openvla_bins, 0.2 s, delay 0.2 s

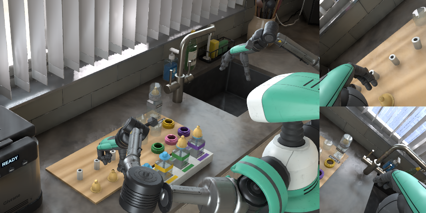R 286 -129 1968, -7 85 51, -76 -38 53, 96, tips 15 -12 123, 21 106 124, 4 106 125, -13 107 122, -28 104 102. L -154 191 1730, -7 86 51, 76 38 -53, 40, tips 15 -19 124, 24 -75 125, 6 -75 125, -10 -40 66, -21 -39 60. Base. Camera 1131, 7 -86 -51

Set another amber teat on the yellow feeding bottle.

128 128 128 128 128 128 255 128 128 128 128 128 128 128 128 128 128 128 128 128 128 128 127 139 134 128 128 128 87 128 124 128 128 133 128 128 132 128 128 128 128 128 128 128 128 128 128
